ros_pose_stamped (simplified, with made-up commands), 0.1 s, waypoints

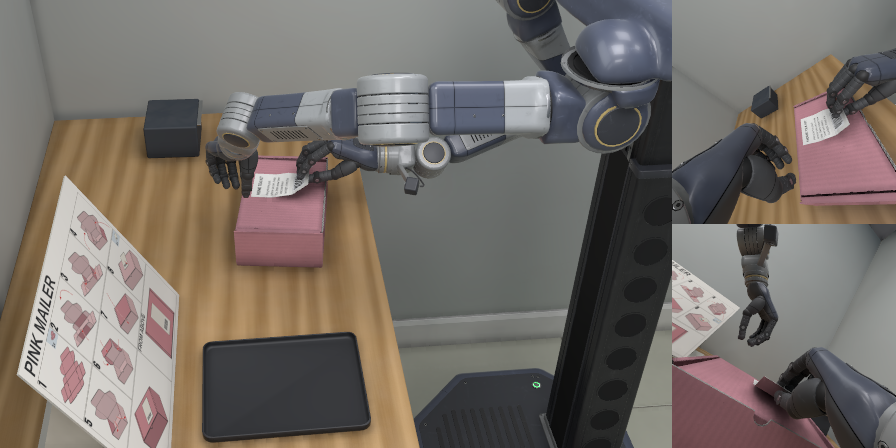R 465 -153 104, 82 -1 -57, 57 -8 82, 0, tips 16 42 124, 21 55 125, 4 55 125, -12 50 122, -27 53 109. L 579 -64 152, -1 -3 -100, -22 98 -3, 13, tips 15 -33 124, 21 -61 125, 4 -61 125, -13 -61 122, -27 -63 109. Base. Camera 558 1268 1080, -8 -79 -61, -99 10 1
right_pose: {position: {x: 0.4646, y: -0.1532, z: 0.1036}, orientation: {x: 0.653, y: 0.599, z: 0.336, w: 0.319}}
right_gripper: {position: 0.0000}
right_thumb: {thumb_x: 0.0157, thumb_y: 0.0423, thumb_z: 0.1236}
right_index: {index_x: 0.0206, index_y: 0.0550, index_z: 0.1249}
right_middle: {middle_x: 0.0040, middle_y: 0.0552, middle_z: 0.1248}
right_ring: {ring_x: -0.0122, ring_y: 0.0504, ring_z: 0.1216}
right_little: {little_x: -0.0272, little_y: 0.0531, little_z: 0.1092}
left_pose: {position: {x: 0.5793, y: -0.0637, z: 0.1516}, orientation: {x: 0.110, y: -0.994, z: 0.016, w: 0.007}}
left_gripper: {position: 0.0129}
left_thumb: {thumb_x: 0.0150, thumb_y: -0.0330, thumb_z: 0.1242}
left_index: {index_x: 0.0210, index_y: -0.0610, index_z: 0.1255}
left_middle: {middle_x: 0.0040, middle_y: -0.0609, middle_z: 0.1251}
left_ring: {ring_x: -0.0126, ring_y: -0.0614, ring_z: 0.1219}
left_little: {little_x: -0.0271, little_y: -0.0632, little_z: 0.1093}
base: {forward: 0.0000, left: 0.0000, turn_left: 0.000}

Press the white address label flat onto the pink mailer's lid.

right_pose: {position: {x: 0.4646, y: -0.1532, z: 0.1016}, orientation: {x: 0.654, y: 0.599, z: 0.332, w: 0.322}}
right_gripper: {position: 0.0003}
right_thumb: {thumb_x: 0.0161, thumb_y: 0.0446, thumb_z: 0.1231}
right_index: {index_x: 0.0208, index_y: 0.0532, index_z: 0.1244}
right_middle: {middle_x: 0.0041, middle_y: 0.0551, middle_z: 0.1246}
right_ring: {ring_x: -0.0122, ring_y: 0.0503, ring_z: 0.1216}
right_little: {little_x: -0.0274, little_y: 0.0539, little_z: 0.1092}
left_pose: {position: {x: 0.5524, y: -0.1314, z: 0.1316}, orientation: {x: 0.110, y: -0.994, z: 0.016, w: 0.007}}
left_gripper: {position: 0.0125}
left_thumb: {thumb_x: 0.0151, thumb_y: -0.0332, thumb_z: 0.1246}
left_index: {index_x: 0.0211, index_y: -0.0607, index_z: 0.1252}
left_middle: {middle_x: 0.0040, middle_y: -0.0609, middle_z: 0.1252}
left_little: {little_x: -0.0271, little_y: -0.0631, little_z: 0.1093}
base: {forward: -0.0004, left: 0.0000, turn_left: 0.000}
